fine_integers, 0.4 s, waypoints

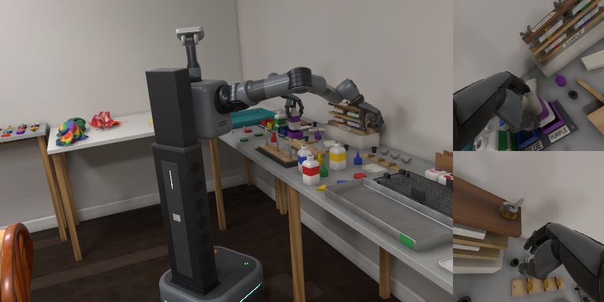R 535 -614 118, -1 0 -100, 55 -84 -1, 31, tips 17 23 124, 26 71 125, 6 71 124, -13 40 67. L 622 -154 132, 0 0 -100, -86 50 0, 47, tips 17 -15 124, 26 -78 124, 6 -78 124, -14 -42 57. Base. Camera -1349 -1394 669, 71 64 -29, 64 -76 -10
53522,-61411,11818,-30028,-8998,109,3132,1694,2298,12380,2569,7067,12450,560,7092,12443,-1309,4015,6695,62234,-15449,13162,15654,-27202,-58,4654,1713,-1450,12353,2634,-7754,12438,560,-7754,12430,-1351,-4232,5661,0,0,0

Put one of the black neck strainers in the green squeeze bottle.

52904,-63191,6326,-30288,-8184,102,3134,1667,2354,12310,2550,7073,12448,560,7097,12439,-1309,3995,6735,62230,-15430,13175,15654,-27200,-60,3159,1863,-3058,12146,2541,-6922,12336,560,-6943,12243,-1340,-4236,5652,2,0,-5
